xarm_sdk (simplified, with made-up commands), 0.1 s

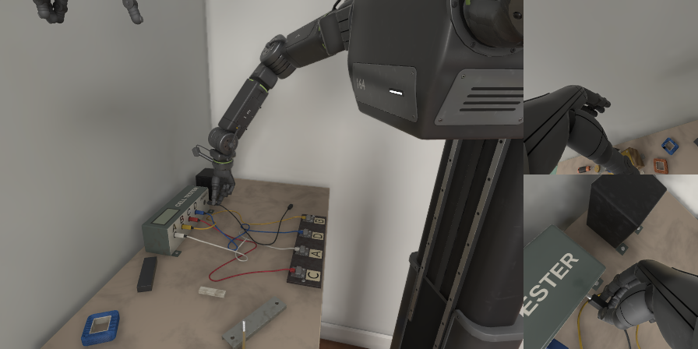R 405 -422 50, 25 49 -83, -25 -80 -55, 5, tips 12 29 105, 20 48 106, 5 46 105, -9 36 47, -18 35 43. L 511 -15 531, 0 0 -100, -100 0 0, 81, tips 13 10 103, 18 -89 104, 3 -90 105, -11 -90 102, -24 -88 86. Base. Camera 336 434 487, -9 -92 -37, -100 9 1
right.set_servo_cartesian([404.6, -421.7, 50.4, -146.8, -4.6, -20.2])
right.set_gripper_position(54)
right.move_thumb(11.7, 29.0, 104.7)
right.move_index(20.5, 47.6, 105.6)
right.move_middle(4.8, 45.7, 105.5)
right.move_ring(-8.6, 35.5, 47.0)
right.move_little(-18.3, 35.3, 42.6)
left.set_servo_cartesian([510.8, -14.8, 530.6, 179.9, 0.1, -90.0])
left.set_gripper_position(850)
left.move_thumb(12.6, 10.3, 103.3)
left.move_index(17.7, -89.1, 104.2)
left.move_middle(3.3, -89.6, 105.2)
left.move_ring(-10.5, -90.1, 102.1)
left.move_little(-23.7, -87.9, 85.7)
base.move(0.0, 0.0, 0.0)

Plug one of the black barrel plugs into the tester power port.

right.set_servo_cartesian([413.6, -422.9, 50.8, -146.8, -4.7, -20.3])
right.set_gripper_position(0)
right.move_thumb(14.2, 42.0, 100.6)
right.move_index(18.7, 40.0, 102.8)
right.move_middle(4.5, 39.4, 102.4)
right.move_ring(-8.7, 35.7, 46.8)
right.move_little(-17.9, 35.3, 42.5)
left.set_servo_cartesian([510.4, -14.9, 530.8, 179.8, 0.1, -90.0])
